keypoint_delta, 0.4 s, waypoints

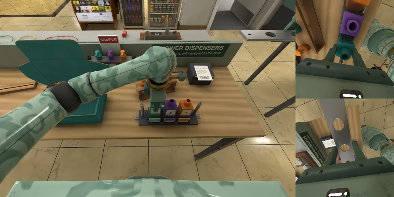R 398 166 329, -1 100 1, -2 1 -100, 48. L 31 426 274, -1 100 1, 2 1 -100, 46. Base. Head 0 55. Camera 1353, 0 82 57, 100 0 0

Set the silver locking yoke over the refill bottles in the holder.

R500499500499501490499501510 L499518500500500509501500489 B500500500
